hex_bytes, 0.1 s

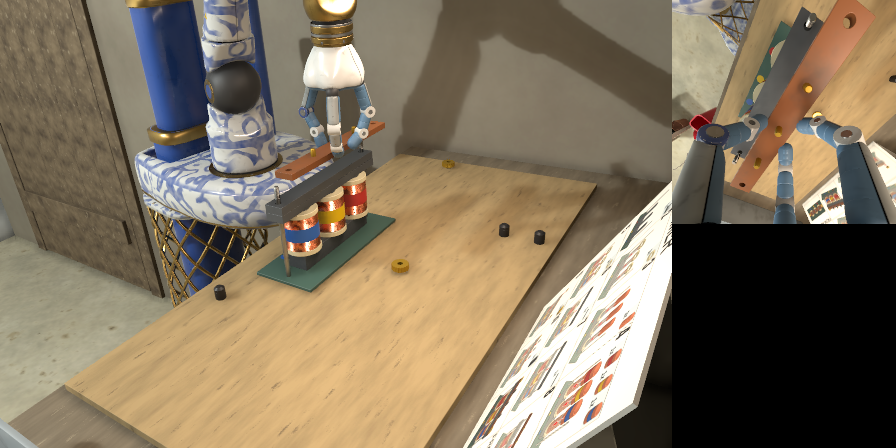R -22 291 834, -3 100 2, 82 4 -57, 35, tips 0 -30 148, 20 13 146, -19 13 146. Base. Camera 498, -4 46 89, 100 9 0

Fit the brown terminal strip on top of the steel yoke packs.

800800800800800800DF4800800800800800800800800800800800800
